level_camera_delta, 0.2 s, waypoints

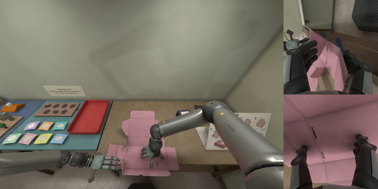R 76 784 221, -1 100 2, -99 -1 16, 126, tips 0 -76 145, 23 74 147, 0 74 147, -23 74 146. L -182 771 158, 84 54 -3, -54 84 2, 73, tips 0 46 145, 23 -44 147, 0 -44 147, -23 -44 147. Base. Head 0 41. Camera 801, 0 66 75, 100 0 0

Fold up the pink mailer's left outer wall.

R502510498500500498491t500510504i500489504m500499500r500499501 L512488500500500486501t500501500i500500500m500500500r500500500 B500500500 E500501
